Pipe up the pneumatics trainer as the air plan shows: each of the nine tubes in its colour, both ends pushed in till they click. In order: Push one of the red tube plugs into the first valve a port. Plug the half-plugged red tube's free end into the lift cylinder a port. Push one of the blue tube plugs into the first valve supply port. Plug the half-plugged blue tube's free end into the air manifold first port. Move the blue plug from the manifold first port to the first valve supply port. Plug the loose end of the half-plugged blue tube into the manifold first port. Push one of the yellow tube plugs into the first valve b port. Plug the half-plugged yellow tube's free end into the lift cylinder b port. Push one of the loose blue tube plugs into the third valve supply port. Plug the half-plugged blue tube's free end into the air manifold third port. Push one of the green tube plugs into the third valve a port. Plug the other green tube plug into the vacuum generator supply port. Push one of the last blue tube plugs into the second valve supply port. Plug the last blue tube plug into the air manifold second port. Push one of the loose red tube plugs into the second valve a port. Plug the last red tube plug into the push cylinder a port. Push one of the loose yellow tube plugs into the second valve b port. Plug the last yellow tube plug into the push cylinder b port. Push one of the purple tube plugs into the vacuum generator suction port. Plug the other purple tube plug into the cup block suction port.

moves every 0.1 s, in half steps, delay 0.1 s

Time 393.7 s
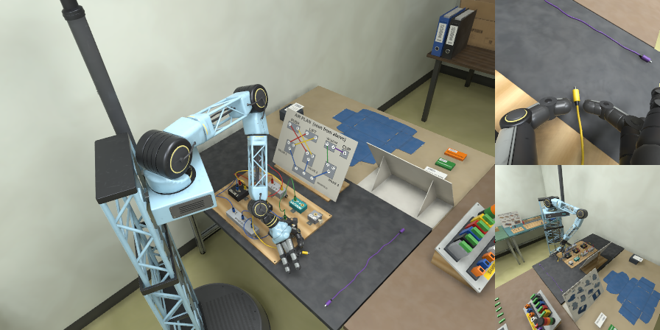C541 R520840494562572469469486406017t500479658i530625657m500519660r470621660e479695579

R498500500
hold
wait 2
R505502497
R507502495
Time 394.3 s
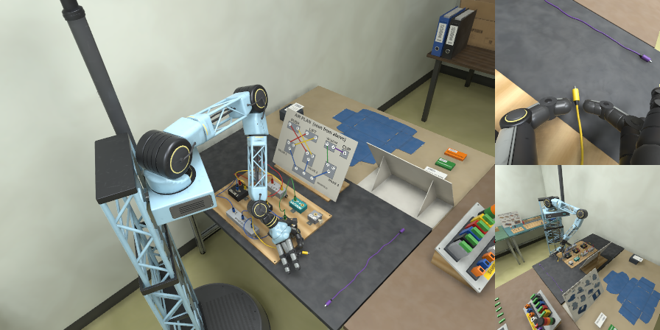C541 R520841494562572470469487406017t500479658i530625657m500519660r470621660e479696579

R509504494
R509504496500498502500
R507506495
R507506495
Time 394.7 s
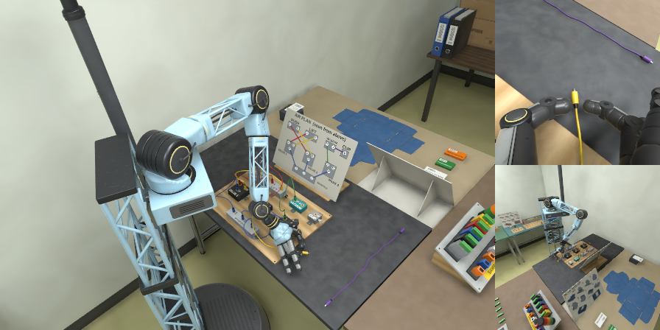C541 R521841493562573470470486406017t500479658i530625657m500519660r470621660e481696578

R507508495
R504508499
R502508498
R500510500
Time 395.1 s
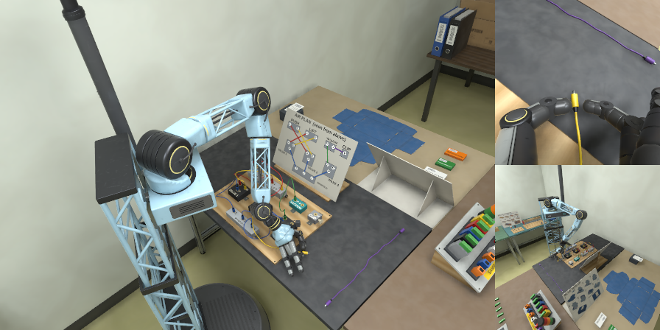C541 R523843492562573470470486406017t500479658i530625657m500519660r470621660e482697577

R500510500
R500500500
hold
hold
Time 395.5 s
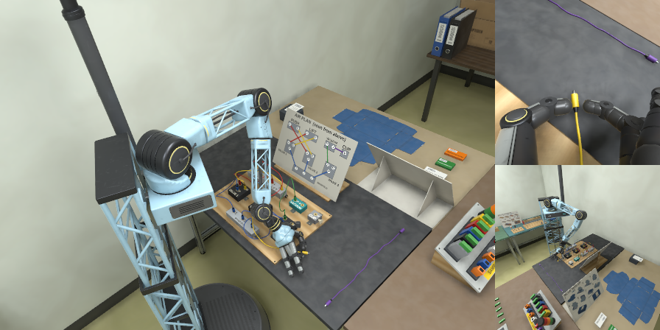C541 R523844492562573470470487406016t500479658i530625657m500519660r470621660e483698576

hold
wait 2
Rt500501500m500499500
Rt500504500m500495500
Rt500505500
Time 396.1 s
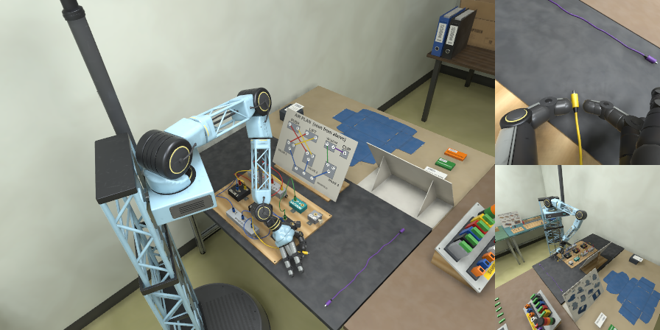C541 R523844492562573470470486406016t500479658i530625657m500519660r470621660e482698577

Rm500495500
Rt500504500m500495500
Rt500503500m500495500
Rt500500499m500498499
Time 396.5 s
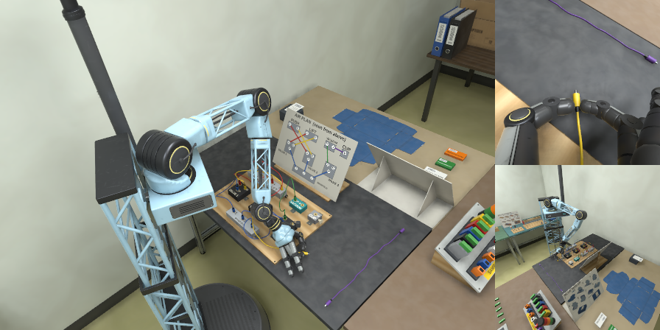C541 R523844492562573470470486406005t500484658i530625657m500513661r470621660e482698577

Rt500504496i500496504m500491494r500501499
Rt500509494i500493506m500484489r500497502
Rt500512492i500493506m500481487r500494505
Rt500512493i500492506m500482488r500493505
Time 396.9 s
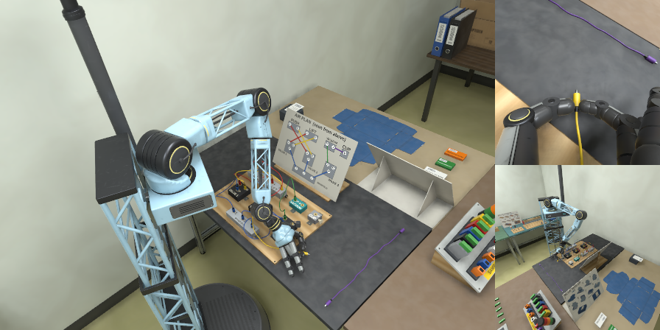C541 R523844492562573470470486406005t500483658i530622660m500512660r470619662e482698577

R500492500t500509495i500492506m500486492r500494504
R500482500i500492506r500495504
R500466500t500510494i500492505m500484491
R500450500t500508496i500492505m500488494r500500499e508454502
